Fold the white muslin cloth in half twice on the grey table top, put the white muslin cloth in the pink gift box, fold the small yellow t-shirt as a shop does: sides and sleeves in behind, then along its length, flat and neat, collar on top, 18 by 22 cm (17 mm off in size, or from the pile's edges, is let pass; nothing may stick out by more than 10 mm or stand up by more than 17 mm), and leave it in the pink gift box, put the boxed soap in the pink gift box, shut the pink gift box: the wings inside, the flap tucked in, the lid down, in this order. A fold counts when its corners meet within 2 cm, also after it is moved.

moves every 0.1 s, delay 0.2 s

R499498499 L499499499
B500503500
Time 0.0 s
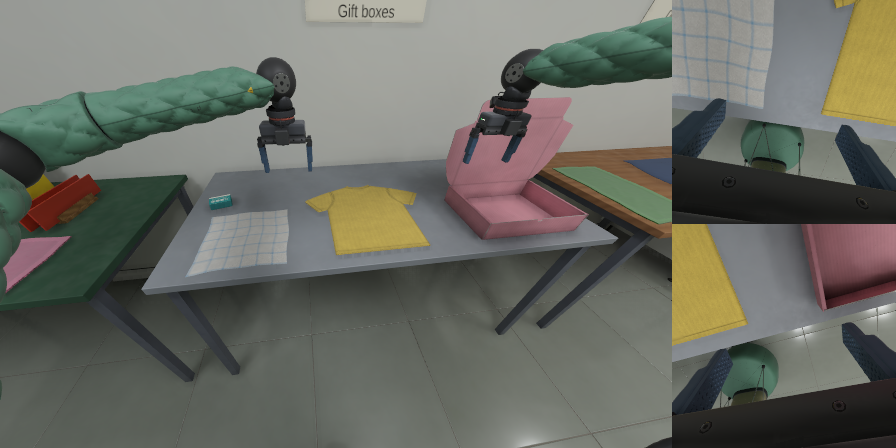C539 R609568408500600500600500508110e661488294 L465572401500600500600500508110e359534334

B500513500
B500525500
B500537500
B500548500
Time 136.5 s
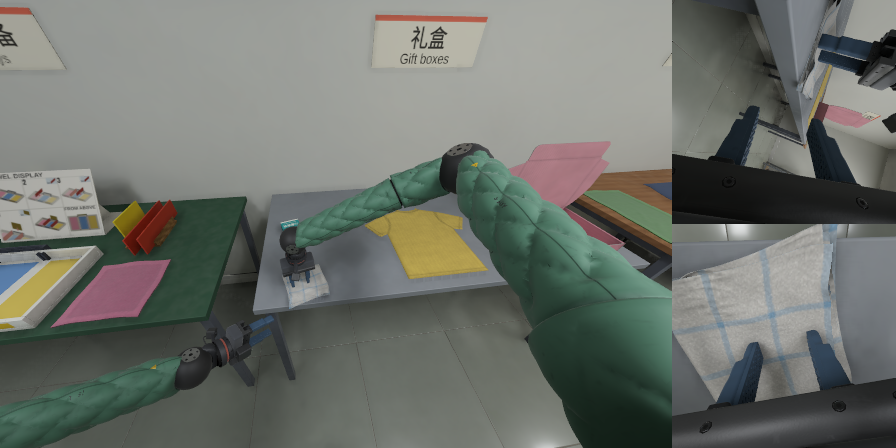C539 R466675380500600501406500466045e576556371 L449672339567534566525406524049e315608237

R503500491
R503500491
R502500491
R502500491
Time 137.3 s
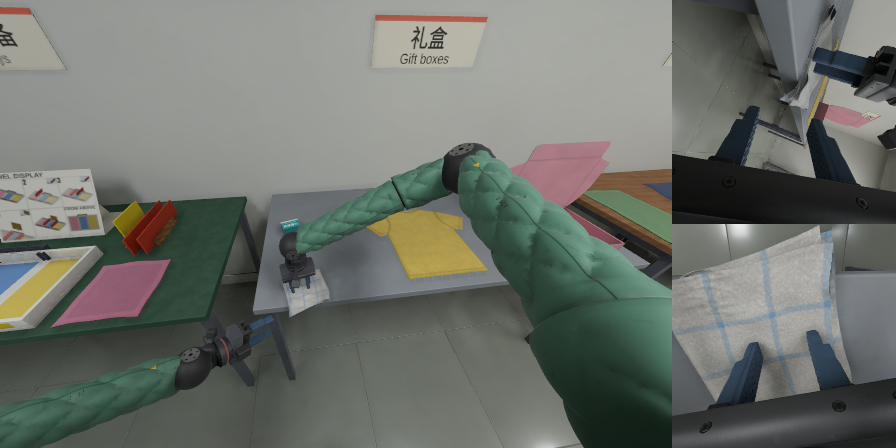C539 R467675373500600501406500466045e577556371 L449672339567534566525406524049e315608237

hold
hold
L504502501500500500505
L508505504500500500511
L512507508e509519508
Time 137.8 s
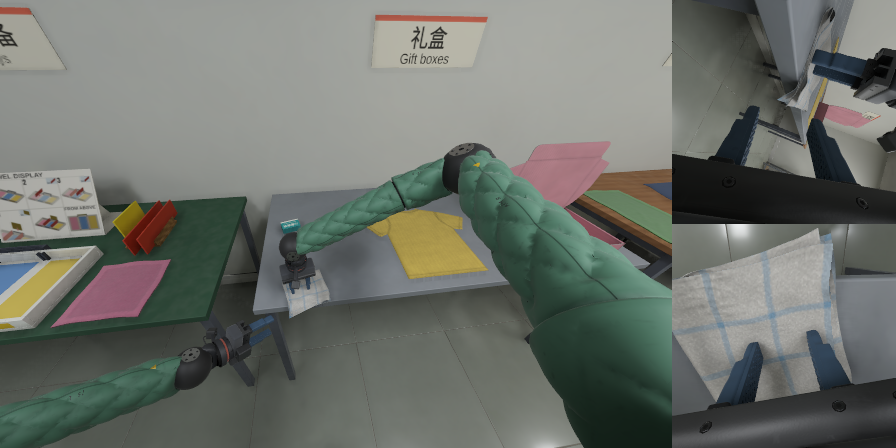C539 R467675373500600501406500466045e577556371 L449672339567535566525406524049e315608237

L515507510500500500503e511523509
L516505511e512521512
L516502513e511518514
L516500513e511517515
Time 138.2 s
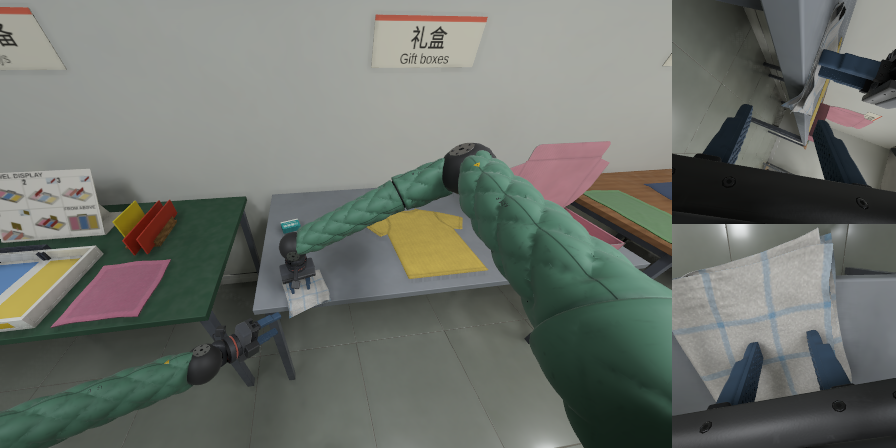C539 R467674373500600501406500466045e577556371 L454675343567534566525406524062e318614239

L516500513e511517516
L516499514e511516516
R501501499 L516499514e512515516
R501500499 L512499510e509511513
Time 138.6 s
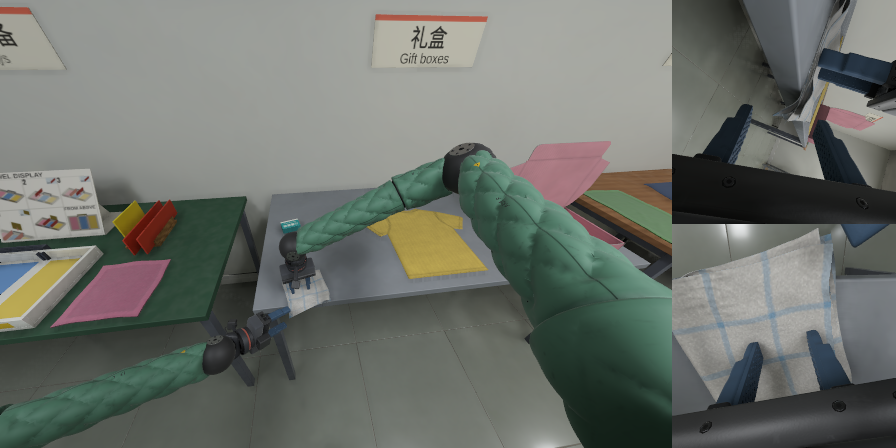C539 R467674373500600501406500466045e577556371 L461676349567534566525406524062e324623246

L508499507
hold
hold
hold
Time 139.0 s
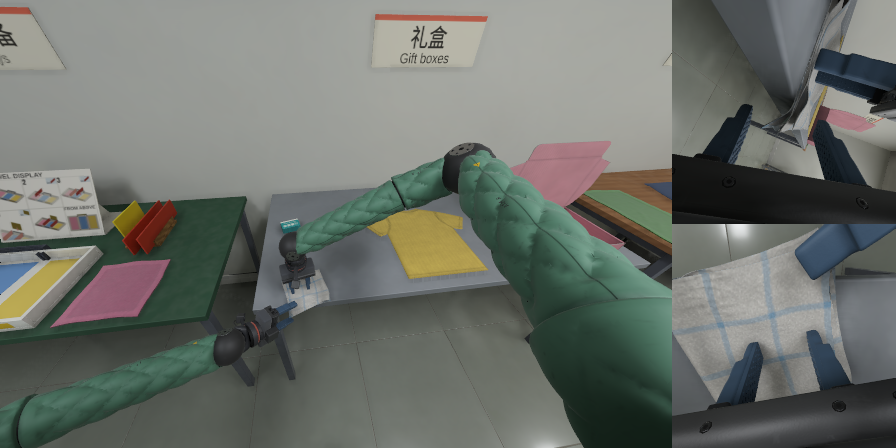C539 R467674373500600500406500466045e576556371 L464676353567534566525406524062e326626249

L501499499
hold
L504499502
L506498504500500500495
L507498505
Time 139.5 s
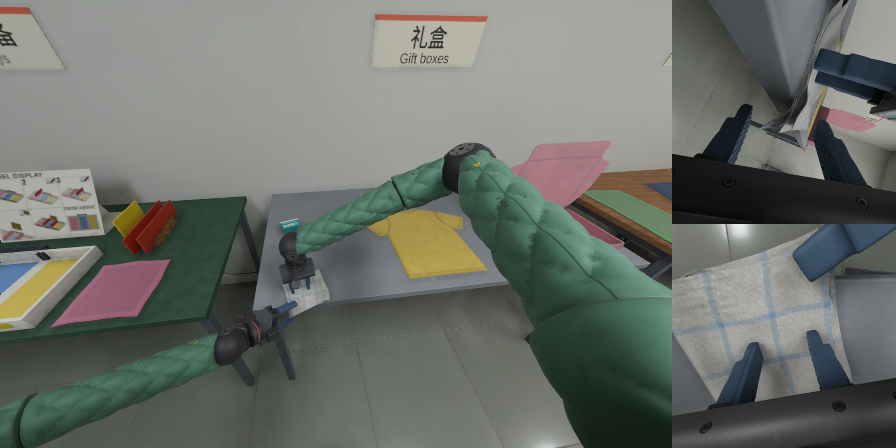C539 R467674373500600501406500466045e577556371 L465676353567534566525406524062e326626250

L507497505500500500483
L504495502
L500494499500500500488
L498494496
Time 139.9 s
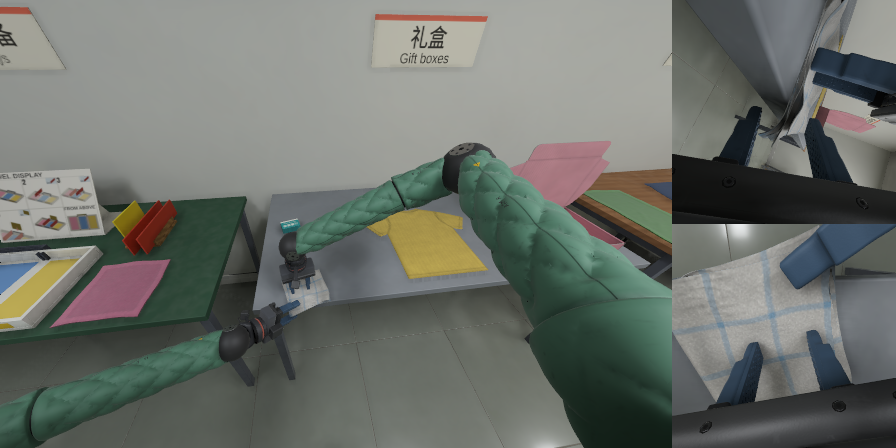C539 R467674373500600500406500466045e576556371 L467675355567534566524406524045e327627252

L498494496500500500488
L498495496
L498495496501500500495
L499496497
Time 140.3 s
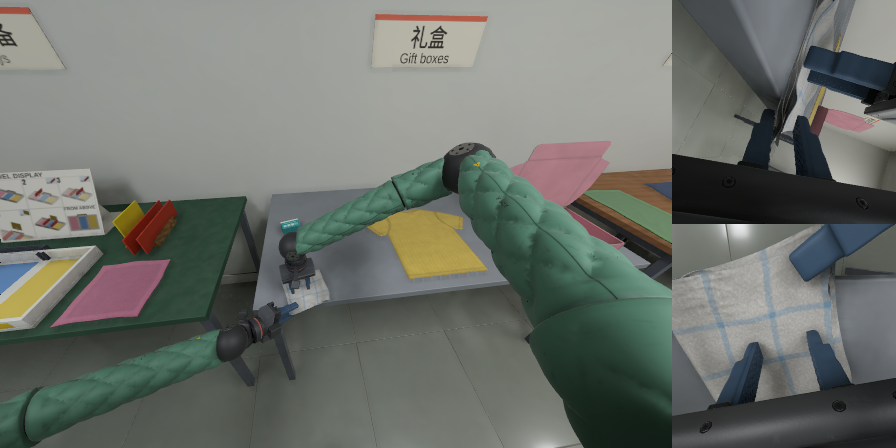C539 R467674373500600501406500466045e576556371 L466674354567534566524406524021e327626252

L499497498
L500498499
hold
hold
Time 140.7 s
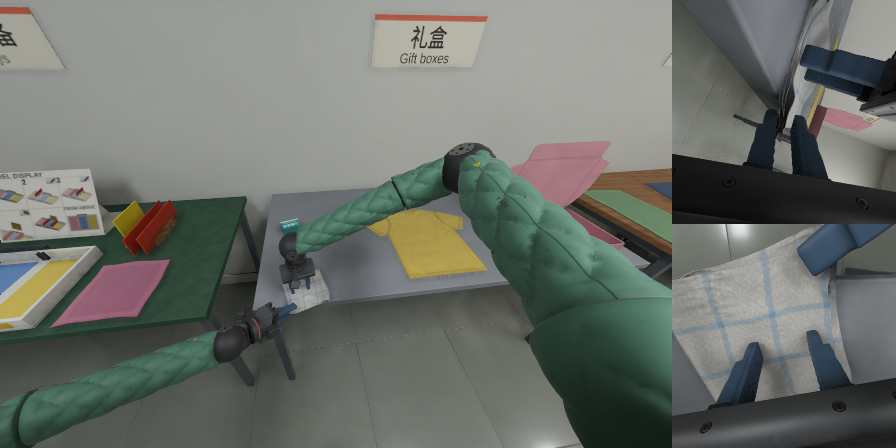C539 R467674373500600500406500466045e576556371 L465673353567534566524406524016e326625250

L501500499500500501493
L500502498500500501484
L500502498500500500500
L500502498
hold
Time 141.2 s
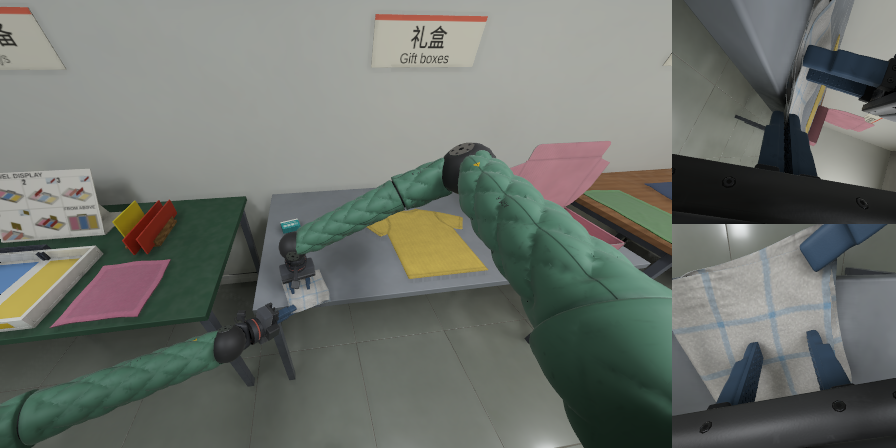C539 R467674373500600500406500466045e576556371 L465674353567534566525406524003e326625250

L500501499
hold
hold
R503488501
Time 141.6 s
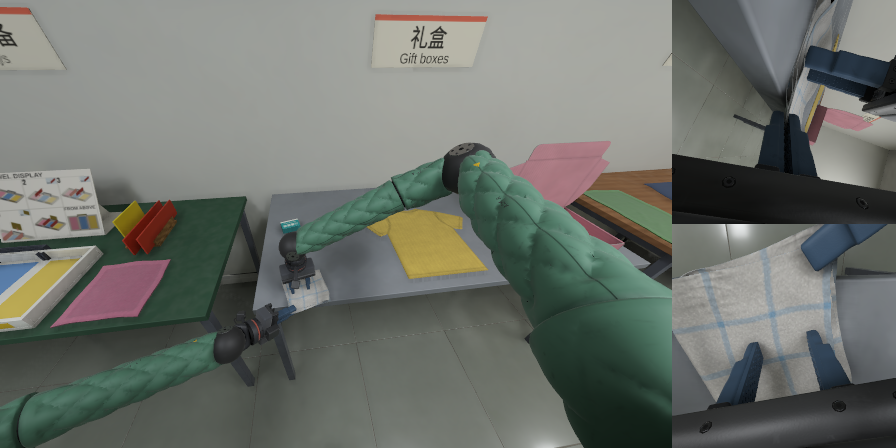C539 R467674373500600501406500466045e576556371 L465674353567533566524406523003e326626249

R505476504
R508466504500503500500e510482498 L500500498499500501500
R510465501499507500500e512481498
R513469500499512500500e515485497 L501501499
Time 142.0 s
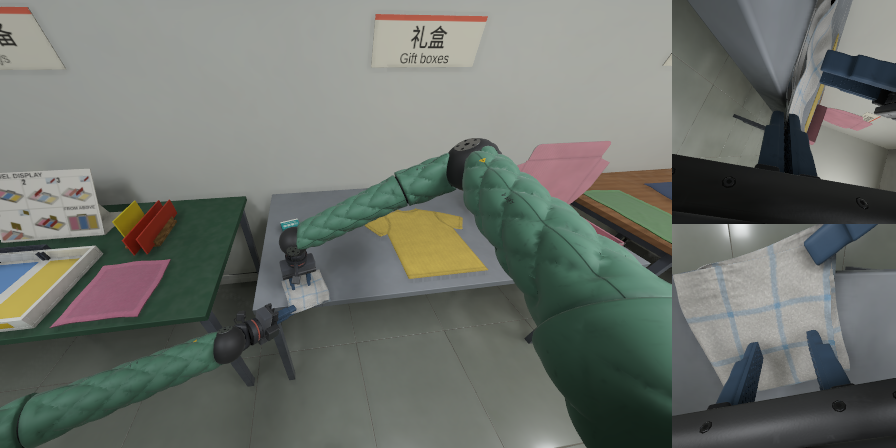C539 R468668374500600501406500467045e578553370 L465674353567533566524406523003e326626249

R517476499500516500500e515489497 L501501499
R524482498500518500500e521492495
R528477500500518500500
R534478499500518500500
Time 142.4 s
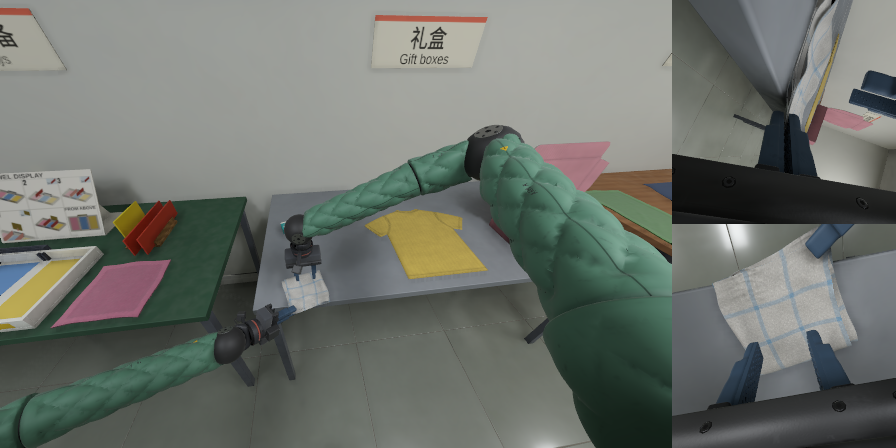C539 R476657374500600500401500488045e588544368 L465675353567534566524406523003e326626249

R538475499500518500500
R542475498500518500500e538487486
R545475498500518500500e541484483
R546474498500518500500e541486481
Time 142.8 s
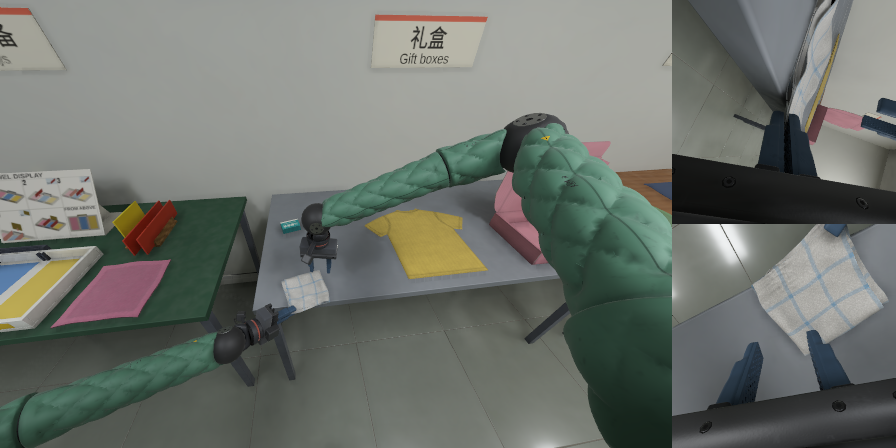C539 R490647374500600500401500514045e604537363 L464674353567534566524406523003e326626249

R547475498500518500500e544488478
R548477497500518499500e543490477
R548479497499518499500e543491475
R546479496499519500500e540493474
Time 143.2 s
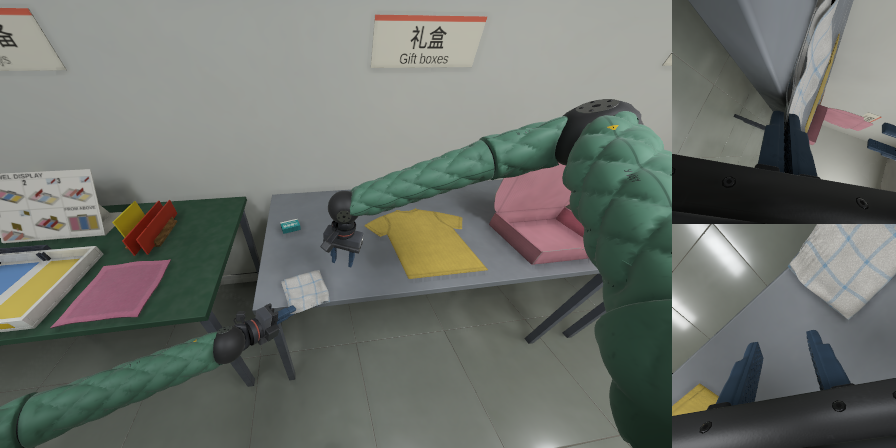C539 R507638374500600501407499537045e619532356 L464674353567534566524406523003e325625249

R544481495500518500500e539495473
R544482494500518500500e539496471
R546483493500518499500e537498470
R548484492500518499500e540500466
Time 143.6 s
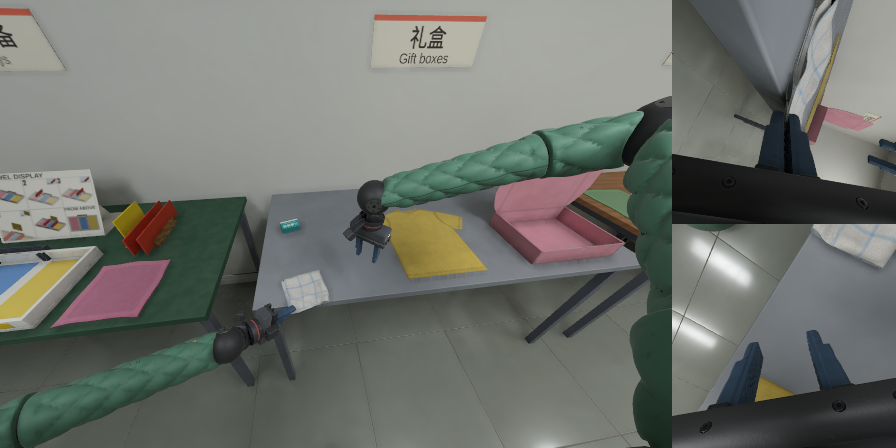C539 R525630372500600500420500560045e637528344 L464674353567534566524406523003e325626249

R548484490500517500500e539501463
R549484489500517500500e539503460
R548485488500517500500e537505459
R548486487499516499500e536507458
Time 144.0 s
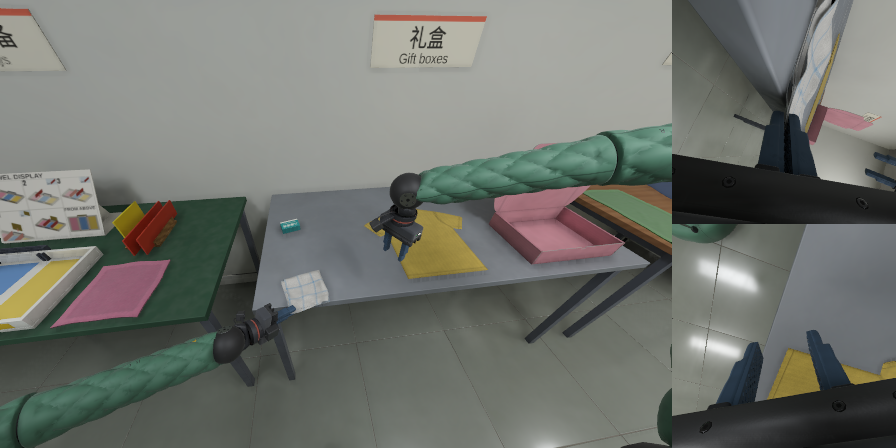C538 R548623369500600500440499580045e659527324 L464674353567534566524406523003e325626249

R548487487499515499500e535509456
R549486487500515500500e532513453
R548487486500515500500e533523451
R547488486500515499500e529529453
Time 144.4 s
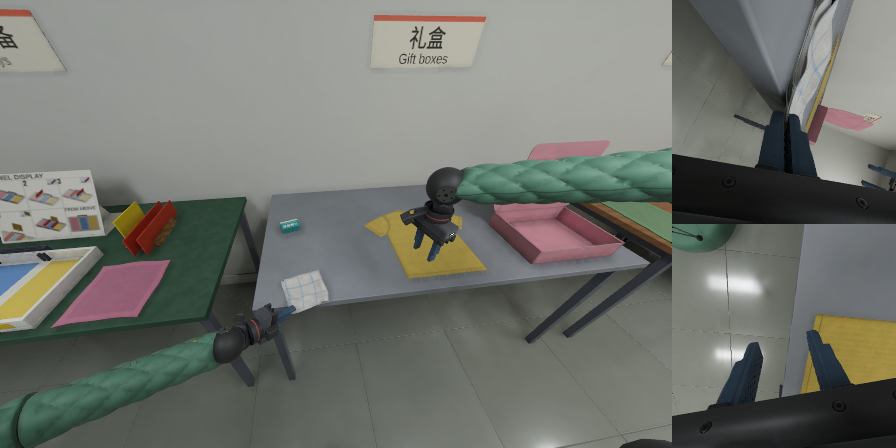C538 R565618364500600500458500591045e671530309 L464674354567534566524406523003e325626250

R547489486500514499500e525526453
R548489486500514499500e522521451
R545488487500513500500
R535491489500511500500
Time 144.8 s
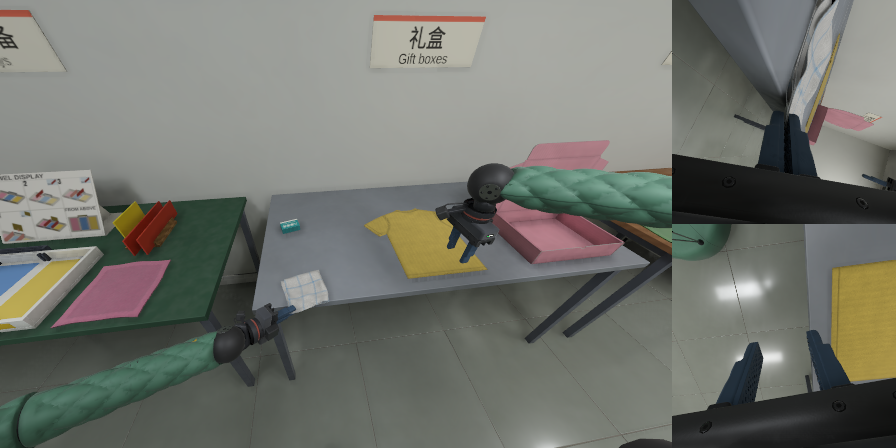C538 R585614359500600500478500598045e684541287 L463674354567534566525406523003e324626250

R524493492500507499500
R511496496499503499500
hold
hold
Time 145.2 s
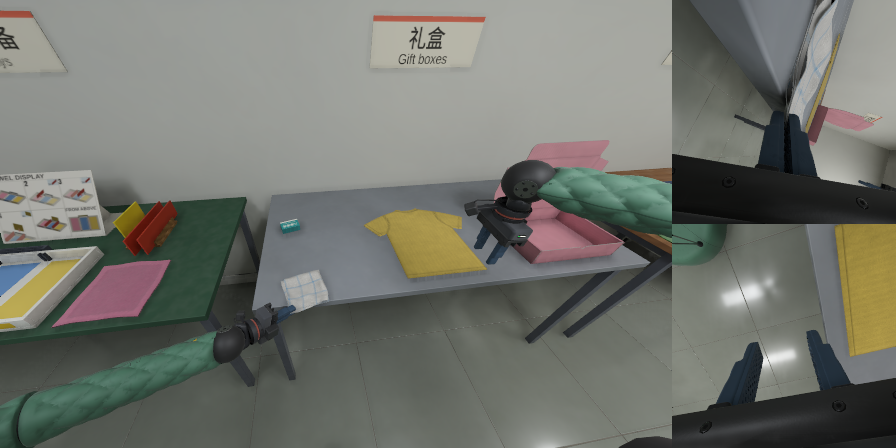C538 R599610356500600500492500600045e690549269 L463674354567534566525406523003e324625251

hold
hold
hold
R498498498
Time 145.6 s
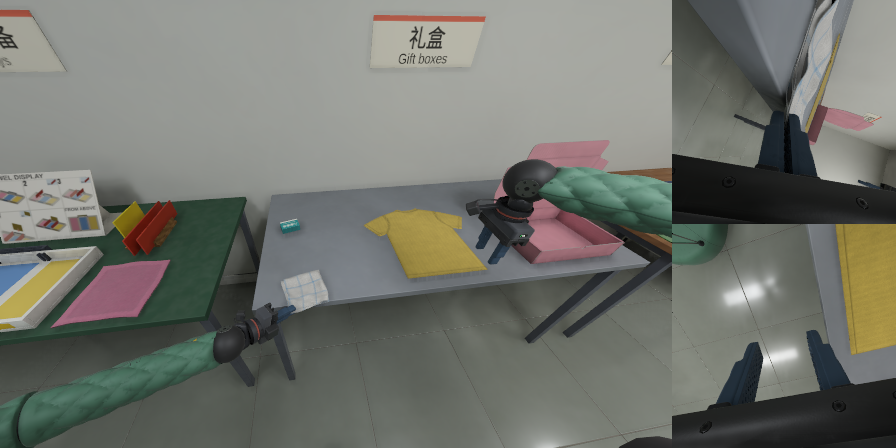C538 R599610356500600499492501600045e691549269 L463674354567534566524406523003e324625250

hold
hold
R498499499
hold
